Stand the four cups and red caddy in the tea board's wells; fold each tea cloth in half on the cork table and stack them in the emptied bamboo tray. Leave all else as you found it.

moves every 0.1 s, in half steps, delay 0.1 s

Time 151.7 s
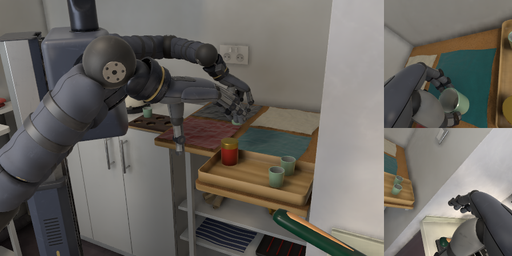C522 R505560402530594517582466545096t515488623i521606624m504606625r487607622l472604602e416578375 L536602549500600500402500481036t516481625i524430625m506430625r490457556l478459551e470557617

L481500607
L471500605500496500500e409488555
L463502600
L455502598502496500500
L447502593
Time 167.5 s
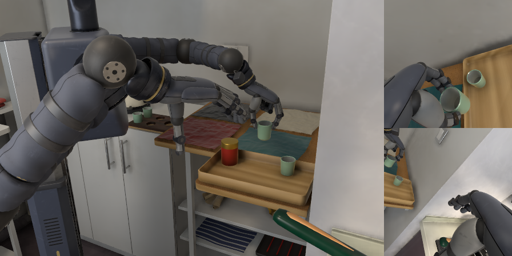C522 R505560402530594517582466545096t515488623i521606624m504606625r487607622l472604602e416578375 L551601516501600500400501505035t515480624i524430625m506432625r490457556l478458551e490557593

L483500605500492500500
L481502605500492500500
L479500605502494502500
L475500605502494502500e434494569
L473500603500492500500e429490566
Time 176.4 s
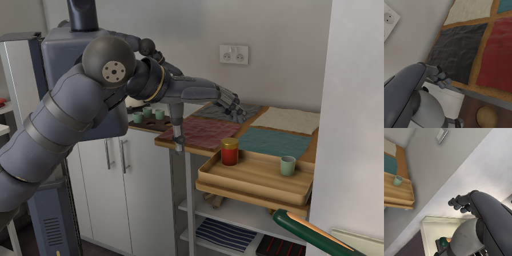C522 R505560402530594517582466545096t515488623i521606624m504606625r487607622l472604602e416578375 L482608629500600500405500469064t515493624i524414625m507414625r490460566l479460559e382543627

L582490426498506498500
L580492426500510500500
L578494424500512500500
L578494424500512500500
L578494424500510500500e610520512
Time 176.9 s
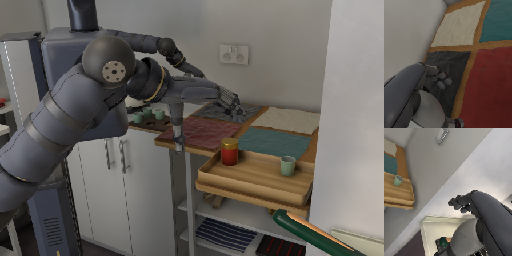C522 R505560402530594517582466545096t515488623i521606624m504606625r487607622l472604602e416578375 L504605609500600500403500476064t515493624i524414625m507414625r490460566l479460559e408551635

L578494422500508498500e610514504
L576494420500508498500
L572496420500510500500
L568496417500510500500
L566496413500510500500
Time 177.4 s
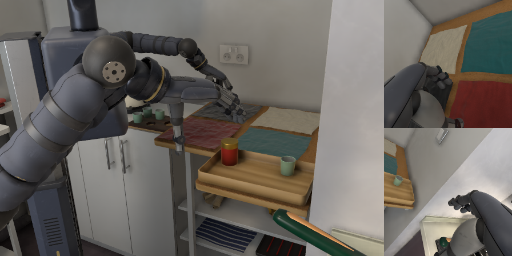C522 R505560402530594517582466545096t515488623i521606624m504606625r487607622l472604602e416578375 L525604588500600500401500485064t515493624i524414625m507414625r490460566l479460559e438556633

L563496411500508500500
L561496409500508498500e598504457
L557496407500510498500
L553496405500510500500
L551496402500508500500
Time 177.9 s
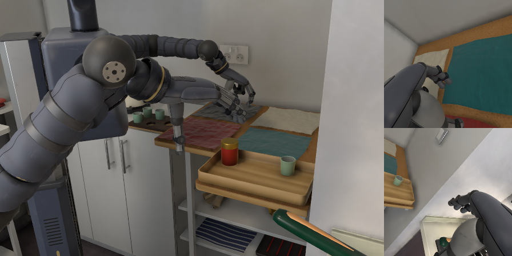C522 R505560402530594517582466545096t515488623i521606624m504606625r487607622l472604602e416578375 L541603563500600500400500493064t515493624i524414625m507414625r490460566l479460559e465558621

L547498402500508498500
L543498402500508498500e572500432
L541500400500508500500e566496429
L539498398500510500500e562498423
L537500398500510498500e556504419
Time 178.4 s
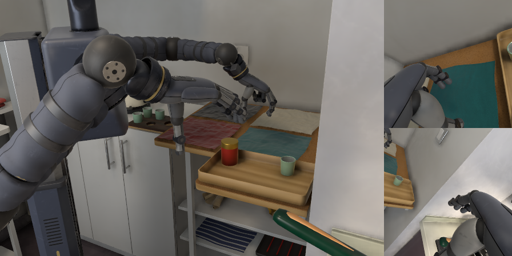C522 R505560402530594517582466546096t515488623i521606624m504606625r487607622l472604602e416578375 L554602536500600500400500501064t515493624i524414625m507414625r490460566l479460559e485558601

L537500398500508498500e550500416
L535500398500508498500e547498410
L535504398498510498500e538500412
L535514402498512500500
L528544419
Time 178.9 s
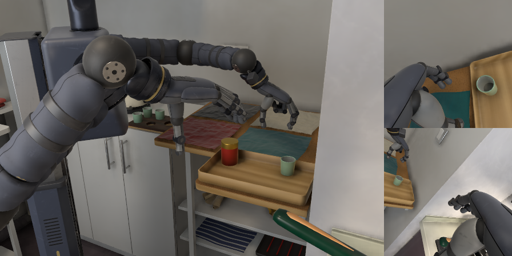C522 R505560402530594517582466545096t515488623i521606624m504606625r487607622l472604602e416578375 L565603508500600500401500510064t515493624i524414625m507414625r490460566l479460559e497559577

L521572443500502498500
L511584471
L504580492
L500562502e494528496
L498542502
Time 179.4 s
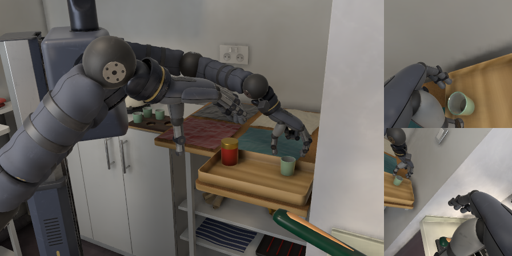C522 R505560402530594517582466545096t515488623i521606624m504606625r487607622l472604602e416578375 L569622497500600500401500512064t515493624i524414625m507414625r490460566l479460559e497568567

L498520500
hold
L500500502
hold
hold
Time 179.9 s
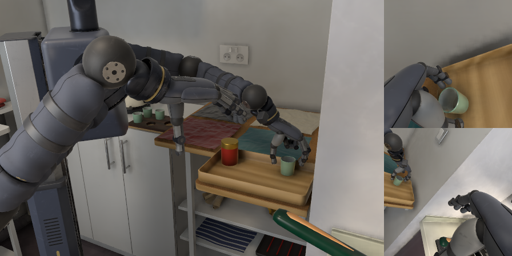C522 R505560402530594517582466545096t515488623i521606624m504606625r487607622l472604602e416578375 L568626497501600500401501512064t515493624i524414625m507414625r490460566l479460559e497570567

hold
Lt500495500i500505500m500505500
hold
Lt500495500i500505500m500505500
Lt500496500i500505500m500505500
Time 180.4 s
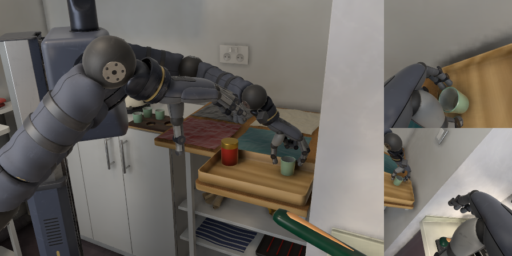C522 R505560402530594517582466545096t515488623i521606624m504606625r487607622l472604602e416578375 L568626497501600500401501512055t515488624i524419625m506419625r490460566l479460559e497570567

Lt500496500i500505500m500505500
Lt500496500i500505500m500505500
Lt500496500i500505500m500505500
Lt500496500i500505500m500505500
Lt500496500i500505500m500505500
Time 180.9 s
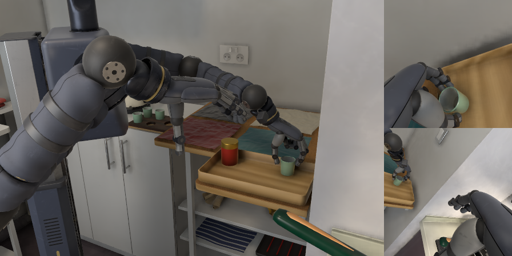C522 R505560402530594517582466545096t515488623i521606624m504606625r487607622l472604602e416578375 L568626497501600500401501512041t515482624i524427625m506427625r490460566l479460559e497570567

Lt500496500i500505500m500505500
Lt500501500i499500500m500505500
Lt500495499i499502499m500501499
Lt501488498i499504499m500503498r500500497l500500498
Lt501485497i500506499m500504498
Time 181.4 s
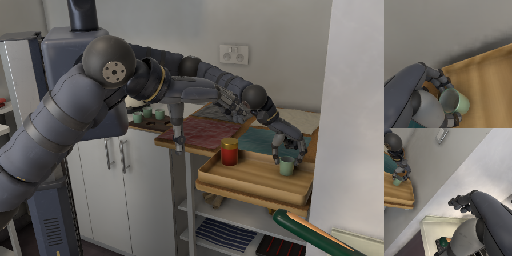C522 R505560402530594517582466545096t515488623i521606624m504606625r487607622l472604602e416578375 L568626497501600500401501512037t515481624i523429625m506429625r490460565l479460558e497570567

Lt501487498r500500497l501500497
Lt501487498i499508499m500506499r500500497
Ll501499498
Lr500500497l500500498
Lm499506498l500500498
L500492500t501486497r500499497l500500498
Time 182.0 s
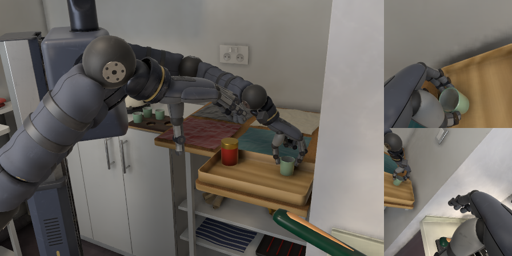C522 R505560402530594517582466545096t515488623i521606624m504606625r487607622l472604602e416578375 L568626497501600500401501512036t515480624i524429626m507429625r490460560l479460554e497570567

L500478500i499508498l500499498
L500458500t501485497m500506498r500499498l500499498
L500436500
L496420508r499499498l500499499
L491410524e502448532
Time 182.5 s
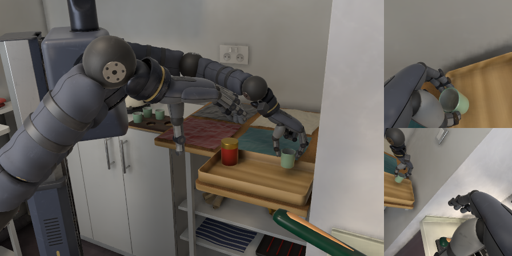C522 R505560402530594517582466545096t515488623i521606624m504606625r487607622l472604602e416578375 L568615497501600500401501512036t515480624i524429625m506430625r490459557l478459552e498564569

L483424551500498500500
L474452579500494502500
L467478596500492502500
L467492602500492500500
L467500602500492500500e458500588
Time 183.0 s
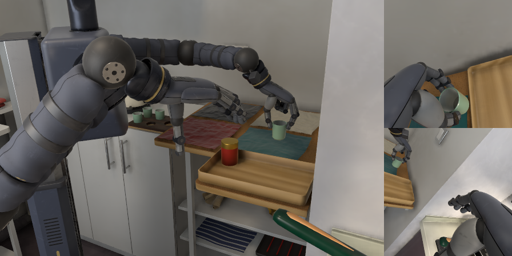C522 R505560402530594517582466545096t515488623i521606624m504606625r487607622l472604602e416578375 L562601516501600500400501508035t515480624i524429625m506430625r490458556l478458551e492558589

L467502602500492502500e452496586
L465500602500492502500e446500581
L465500602500492500500e442502575
L465502602500494500500e436498573
L461502600500494502500e432496569
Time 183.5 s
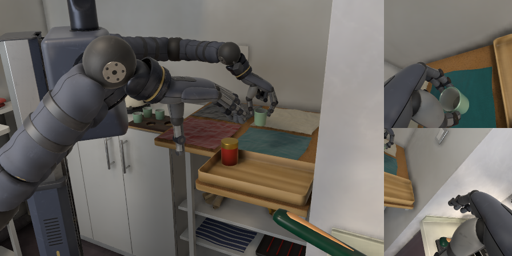C522 R505560402530594517582466545096t515488623i521606624m504606625r487607622l472604602e416578375 L553601541501600500400501501035t515480624i524429625m506430625r490458556l478458551e480558607

L457500598500492502500e429498562
L453502596502492500500e423496560
L451502594500492500500e417494556
L445502591500492502500e415490550
L441500589500492502500
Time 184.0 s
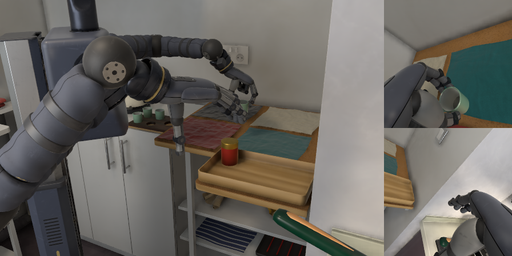C522 R505560402530594517582466545096t515488623i521606624m504606625r487607622l472604602e416578375 L540601570501600500400501493035t515480624i524429625m506430625r490458556l478458551e454557627

L438502587500492500500
L432502583500492500500
L428504578500490502500
L424504576500490502500
L420504572500492500500
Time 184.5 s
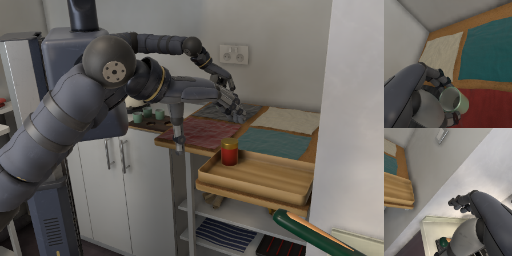C522 R505560402530594517582466545096t515488623i521606624m504606625r487607622l472604602e416578375 L521602592500600499401500485035t515480624i524429625m506430625r490458556l478458551e426554635

L416504568500492500500
L415504564500492500500
L413506560500492502500
L413506560500492502500
L411506560500490500500
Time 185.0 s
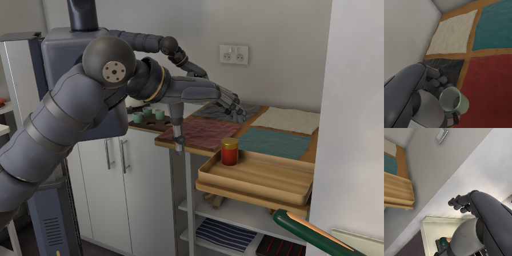C522 R505560402530594517582466545096t515488623i521606624m504606625r487607622l472604602e416578375 L498604610500600500403500477035t515480624i524429625m506430625r490458556l478458551e395547632

L411506558500488500500
L409510553500490502500e404472453
L407516549500494502500e409472447
L406522543e413470442
L404528535
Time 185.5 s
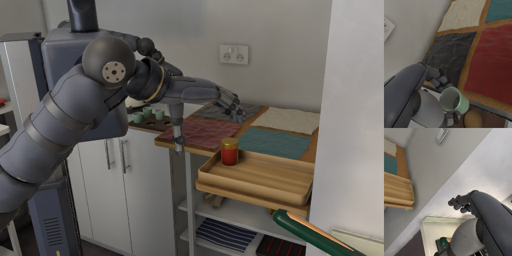C522 R505560402530594517582466545096t515488623i521606624m504606625r487607622l472604602e416578375 L473607625500600499405500470035t515480624i524429625m506430625r490458556l478458551e369538618

L405540525
L411550518
L431562511
L464570504e492518498
L488566501e503534512
